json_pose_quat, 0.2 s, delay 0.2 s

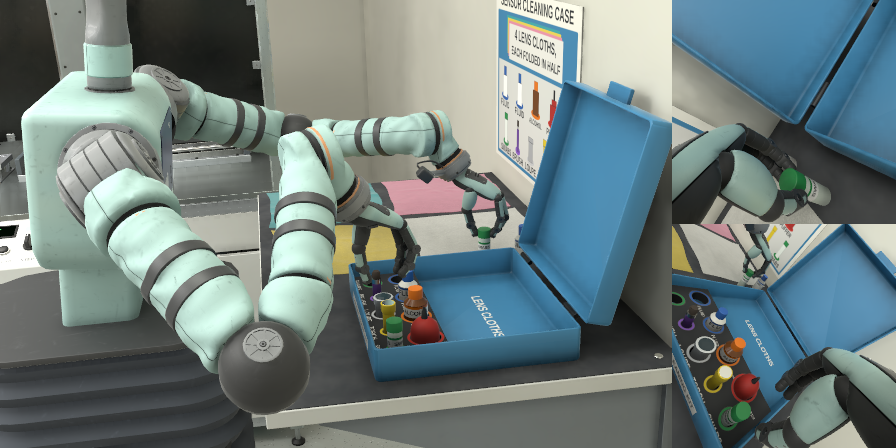R 382 -179 152, 0 -1 -100, 95 32 0, 36, tips 12 15 105, 17 63 105, 4 63 105. L 620 148 65, 0 0 -100, -94 33 0, 17, tips 13 -24 104, 18 -54 105, 4 -52 105. Base. Camera 224 -1177 591, 9 94 -34, 99 -12 -7
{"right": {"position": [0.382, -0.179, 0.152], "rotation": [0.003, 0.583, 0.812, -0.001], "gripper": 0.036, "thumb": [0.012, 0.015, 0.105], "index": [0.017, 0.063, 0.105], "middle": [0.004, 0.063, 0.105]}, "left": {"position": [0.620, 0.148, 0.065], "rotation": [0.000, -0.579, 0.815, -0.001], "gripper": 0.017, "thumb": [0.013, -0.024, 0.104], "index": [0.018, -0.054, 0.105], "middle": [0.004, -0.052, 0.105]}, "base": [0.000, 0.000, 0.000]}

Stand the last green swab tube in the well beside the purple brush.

{"right": {"thumb": [0.013, 0.015, 0.105]}, "left": {"position": [0.620, 0.148, 0.088], "gripper": 0.002, "thumb": [0.014, -0.032, 0.102], "index": [0.017, -0.049, 0.104], "middle": [0.004, -0.049, 0.104]}}
